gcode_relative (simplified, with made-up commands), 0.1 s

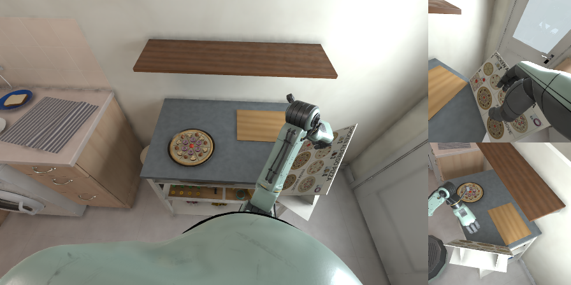R 659 -92 310, 22 13 -97, 49 -87 -1, 60, tips 19 17 148, 27 95 150, 5 96 150, -16 97 145. Base. Head 26 54. Camera 96 32 902, 53 26 -81, 44 -90 0

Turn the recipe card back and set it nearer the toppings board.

G91 G1 X6.0 Y-11.9 Z0.6 A0.0 B-0.7 C-4.0 S60.2
